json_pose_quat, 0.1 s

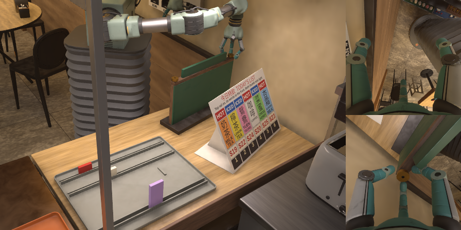R 598 10 253, 0 0 -100, -83 56 0, 43, tips 0 -30 146, 26 14 146, -26 15 147. L 299 263 288, 0 0 -100, 0 -100 0, 142, tips 0 82 147, 71 -41 147, -71 -41 147. Base. Camera 457 -1698 974, -6 84 -54, 99 10 5
{"right": {"position": [0.598, 0.010, 0.253], "rotation": [0.001, -0.470, 0.883, -0.001], "gripper": 0.043, "thumb": [0.000, -0.030, 0.146], "index": [0.026, 0.014, 0.146], "middle": [-0.026, 0.015, 0.147]}, "left": {"position": [0.299, 0.263, 0.288], "rotation": [0.001, 1.000, 0.000, -0.001], "gripper": 0.142, "thumb": [0.000, 0.082, 0.147], "index": [0.071, -0.041, 0.147], "middle": [-0.071, -0.041, 0.147]}, "base": [0.000, 0.000, 0.000]}

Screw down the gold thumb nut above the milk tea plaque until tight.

{"right": {"rotation": [0.001, -0.471, 0.882, 0.000], "gripper": 0.042, "thumb": [0.000, -0.028, 0.146], "index": [0.024, 0.013, 0.146], "middle": [-0.023, 0.013, 0.146]}, "left": {"rotation": [0.001, 1.000, 0.000, -0.002]}}
